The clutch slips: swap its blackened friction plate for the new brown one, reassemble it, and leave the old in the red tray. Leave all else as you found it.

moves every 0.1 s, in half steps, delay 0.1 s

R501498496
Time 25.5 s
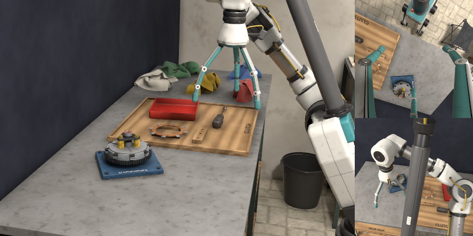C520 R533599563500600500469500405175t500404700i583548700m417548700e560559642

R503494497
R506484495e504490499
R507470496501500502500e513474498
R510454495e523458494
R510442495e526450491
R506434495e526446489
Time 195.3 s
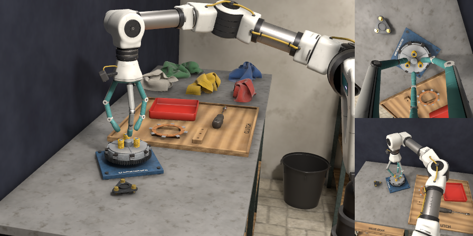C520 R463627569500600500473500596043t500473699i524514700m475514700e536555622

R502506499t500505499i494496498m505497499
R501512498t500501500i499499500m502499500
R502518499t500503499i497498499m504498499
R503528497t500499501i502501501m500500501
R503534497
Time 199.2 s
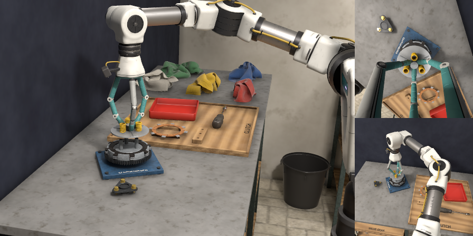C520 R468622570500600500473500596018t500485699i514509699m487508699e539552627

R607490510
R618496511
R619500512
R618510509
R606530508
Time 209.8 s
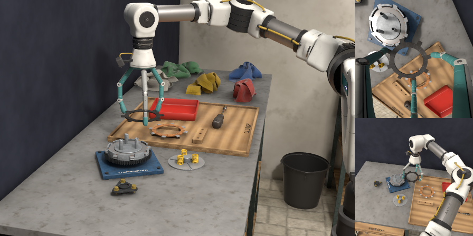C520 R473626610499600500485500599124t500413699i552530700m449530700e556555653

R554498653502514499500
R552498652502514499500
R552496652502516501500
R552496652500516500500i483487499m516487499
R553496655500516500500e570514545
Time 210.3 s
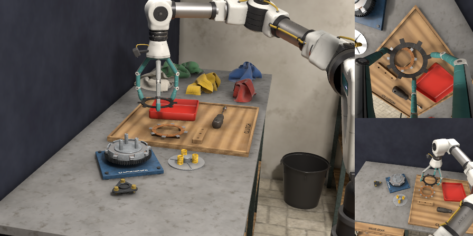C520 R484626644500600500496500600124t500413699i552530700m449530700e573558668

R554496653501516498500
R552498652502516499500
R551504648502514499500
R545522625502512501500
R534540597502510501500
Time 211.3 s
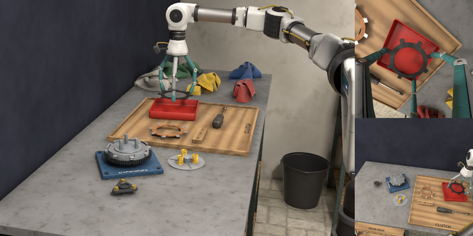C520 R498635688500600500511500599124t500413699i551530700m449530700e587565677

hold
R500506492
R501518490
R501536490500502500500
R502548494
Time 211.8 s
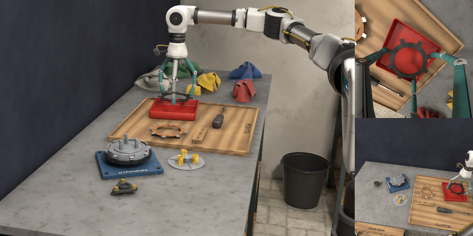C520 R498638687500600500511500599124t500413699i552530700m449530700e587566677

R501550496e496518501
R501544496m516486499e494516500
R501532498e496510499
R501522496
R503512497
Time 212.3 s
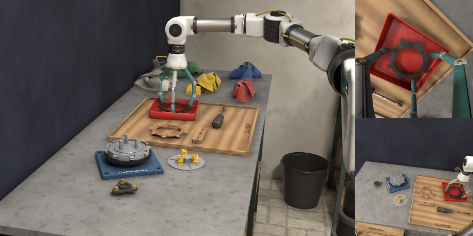C520 R498647687500600500512500599124t500412699i551530700m449529700e587568677

hold
hold
hold
Rt500502502i506504500m494504500
Ri508505499m492505499
Ri509505499m491505499
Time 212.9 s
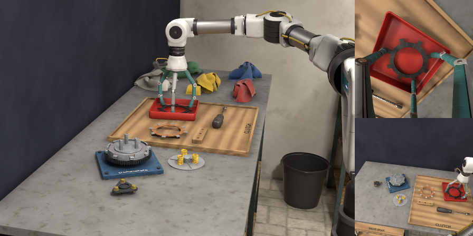C520 R498648687500600500512500599128t500413700i554532700m446531700e587568677

Rt500499501m496502500
Rt500497500i499499501m502499501
Rt500493499i496497501m504497501
Rt500490497i496497501
Rt500490497m502499500
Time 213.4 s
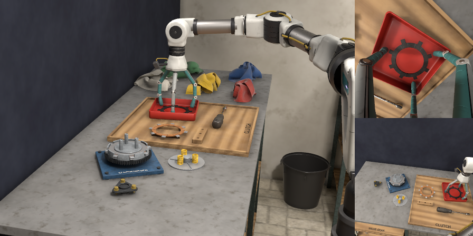C520 R498648687500600500512500599136t500408701i557533700m443532700e587569677

Rt500496498i497499500m503499500
Rt500502500i496499500m502499500
Rt500504501i495498500
hold
Ri499499500
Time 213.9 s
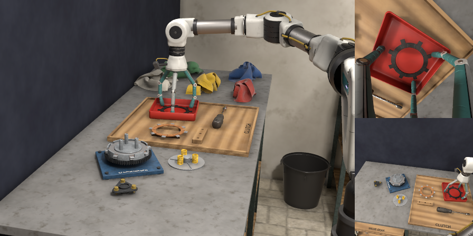C520 R498648687500600500512500599133t500405699i552531700m445531700e587568677

R502496499t500501500i502501500m499500500
R502484499i505502500
R502470499i507503500
R501450496i503501500m500501500
R502438494i499500500
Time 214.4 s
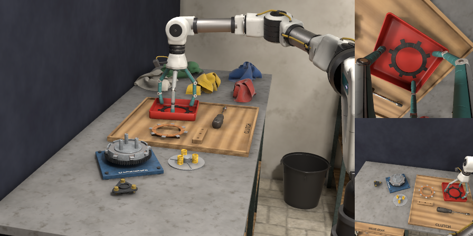C520 R498645687500600500512500599137t500406699i558533700m445531700e587567677

R501430484i498499500m499501500
R498430464
R494444426500504500500m499501500
R490464389500506500500
R487482359500508500500e478484490
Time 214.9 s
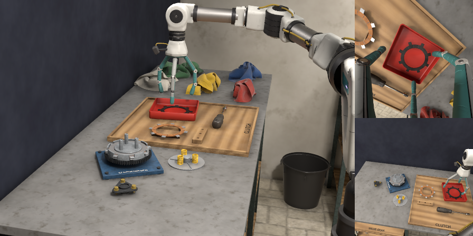C520 R497632677500600500514500599136t500406699i556533700m444532700e587563676

R485492344500510500500e471484483
R486496338500510500500e460484478
R486500338498510499500e453486474
R486506352498508499500
R489514372498508499500
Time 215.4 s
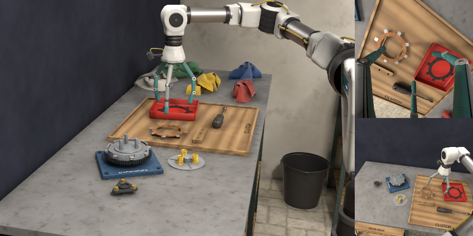C520 R494632644500600501521499598136t500406699i556533700m444532700e579559671

R494524411
R498528448
R500520479
hold
hold
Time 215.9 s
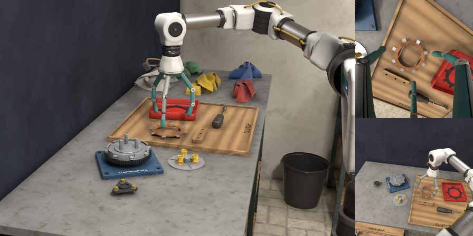C520 R493637632500600500523500597136t500406699i556533700m444532700e574560669

hold
R503510497
R503526497
R503544497
R501552498
R501548498
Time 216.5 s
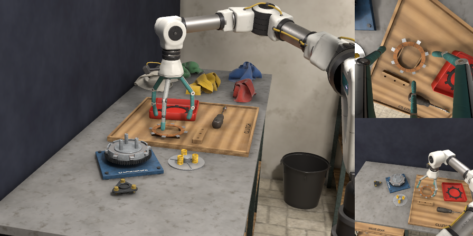C520 R493642632500600500523500597136t500406699i556533700m444532700e573562669

R502536499
hold
R503506497
hold
hold
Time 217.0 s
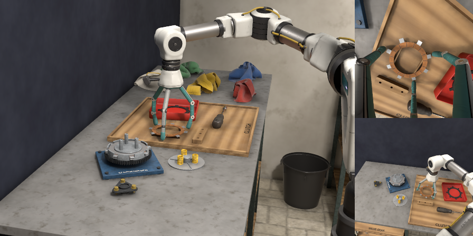C520 R493648632500600500523500597136t500406699i556533700m444532700e573564670

hold
Rt500504501i498499500m502499500
Rt500506501i496498500m504498500
Rt500505500i496498500
Rt500504500i496498500m504498500
Rt500499500i501500500m504498500
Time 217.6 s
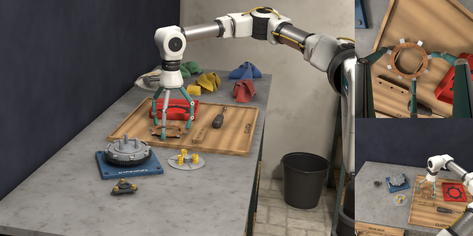C520 R493648632500600500523500597128t500411699i553531700m447531700e573564670

Rt500501501i499499500m501499500
Rt500508502i491495500m507496500
R501496498t500515503i484490500m513492500
R501490498t500517503i481488499m518489499
R501482498
R501470498i483487499m517488499
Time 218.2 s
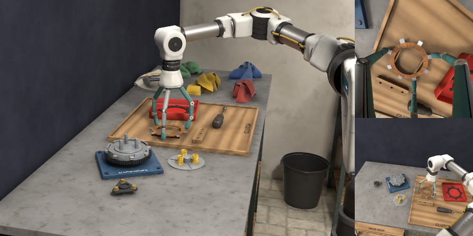C520 R493648632500600500523500597125t500413700i551531700m449531700e573564670

R502460499
R502460499
R501468496
R501482496
R501490496
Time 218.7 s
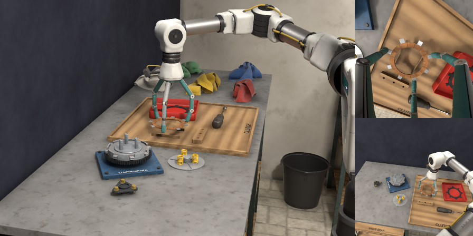C520 R493641632500600500523500597124t500413700i551531700m449530700e573562669

hold
hold
hold
R498486491e495488494
R494470484e490486491
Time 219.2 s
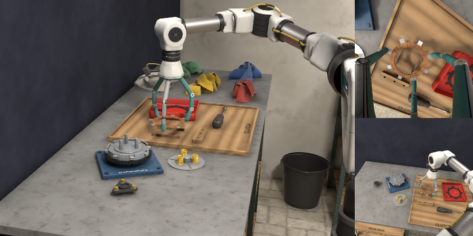C520 R493641632500600500523500597124t500413700i551531700m449530700e573561669

R485444465500502500500e478472481
R477426443500504500500t500515502i483486499m516487499
R462420416500506500500
R452424392502510501500
R442448369502516501500
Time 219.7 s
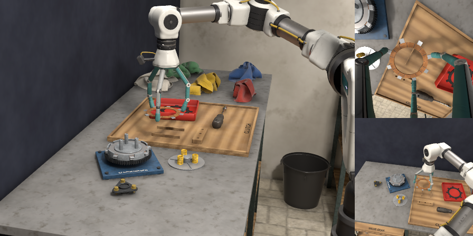C520 R487627619500600500526500597124t500413699i551531700m449530700e565554661

R434468354500522500500
R428486344500524500500e404484391
R429496342499526502500
R430508347499524502500
R437522359499522502500
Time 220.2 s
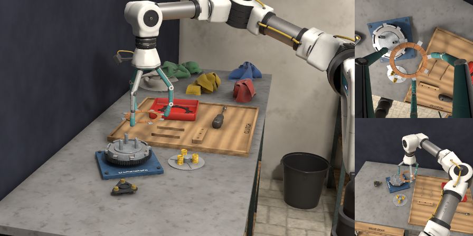C520 R472624587500600500542499591124t500413699i551531700m449530700e545550637

R454544399499516502500
R475560441499510502500i484486499
R493558479
R500546494
R502524499
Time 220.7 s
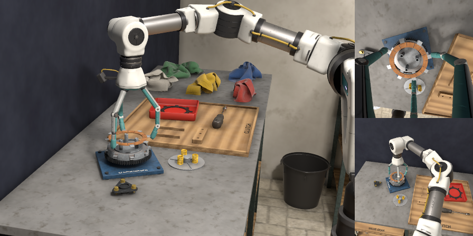C520 R466634573500600500549500587124t500412699i552530700m449529700e537556627

hold
hold
hold
R501504496
R501508496
R501514496
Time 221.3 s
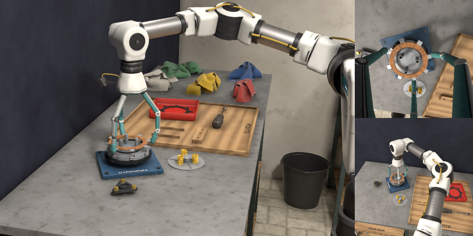C520 R466636573500600500549500587124t500412699i552530700m449529700e537557627

R503514497
R503514497
R502512499
R501508498
hold
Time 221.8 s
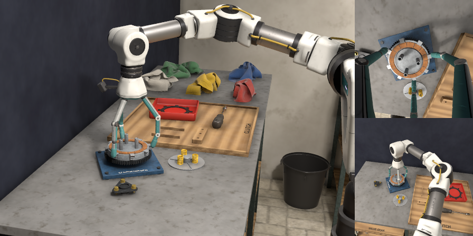C520 R466640573500600500549500587124t500413699i552530700m449529700e537559627

hold
Rt500500501i507504500m492505500
Rt500502502i508506500m492506500
Ri508507500m492506500
Rt500502502i508506499m492506499
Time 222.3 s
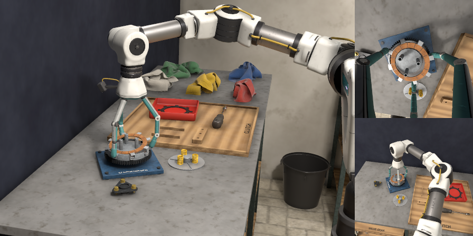C520 R466640573500600500549500587130t500414701i556533699m446532699e537559627

Rt500500501i506503500m495503500
Rt500498500i503501500m497501500
Rt500494499i499499501m500499501
Rt500491498
Rt500492497i499499500
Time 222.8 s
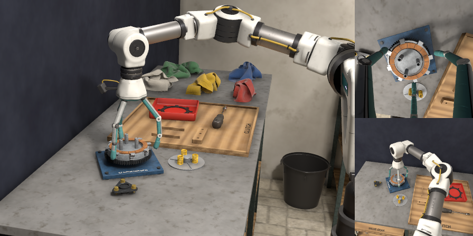C520 R466640573500600500549500587141t500408700i560535700m441535700e537559627

Rt500494498
Rm499500500
hold
hold
R502494499
R504490501500498500500
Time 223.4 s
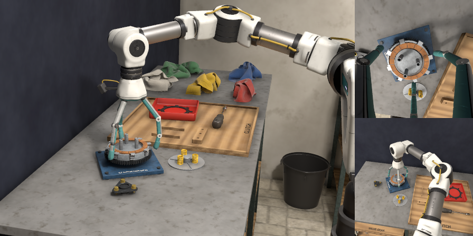C520 R466640573500600500549500587145t500401698i560535699m440534700e537559627

R503488503
R503488503500496500500
hold
hold
hold
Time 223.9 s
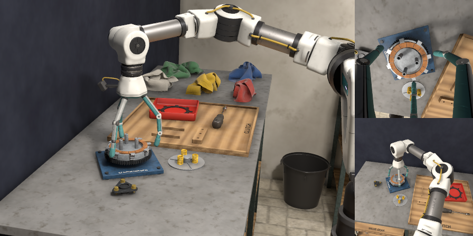C520 R466639574500600500547500588145t500401698i560535699m440534700e537558628

Rt500507501i498498500m501500499
Rt500509501i496497500m503498499
Rt500508501i496497500m504498500
Rt500506500i495497500m505497500
Rt500506500i495498500m505497500
Rt500506500i495498500m504497500
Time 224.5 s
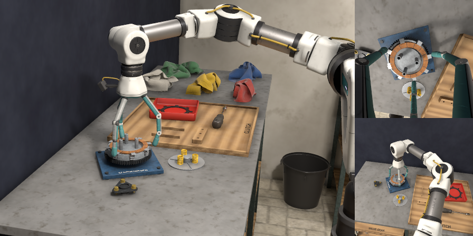C520 R466639574500600500547500588128t500413699i554531699m446531699e537558628

Rt500502501i499499500m501499500
Rt500506502i494495500m507496500
Rt500511503i488491500m513493500
R501496498t500514503i484490500m516491500
R501492498
R501490496i485490500m514490500
R502486494502502501500
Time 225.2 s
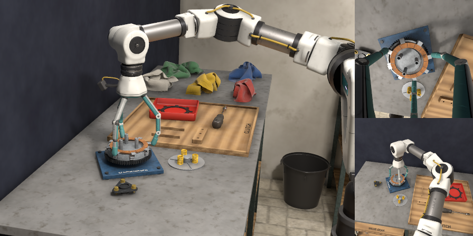C520 R466638574500600500547500588125t500414700i552531699m448531699e537558628

R502486492502504501500
hold
R501494496
hold
hold
